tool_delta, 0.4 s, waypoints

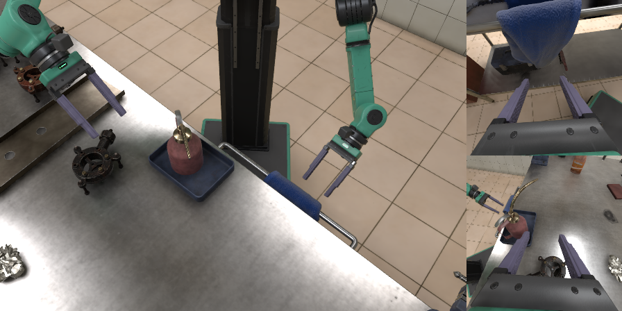R -256 620 530, 59 67 -45, -61 0 -79, 62. L 223 954 587, -59 59 -56, -69 0 73, 64. Camera 1665, -1 81 58, 100 1 0

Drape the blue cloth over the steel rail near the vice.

R500499500 L506501444500500500500
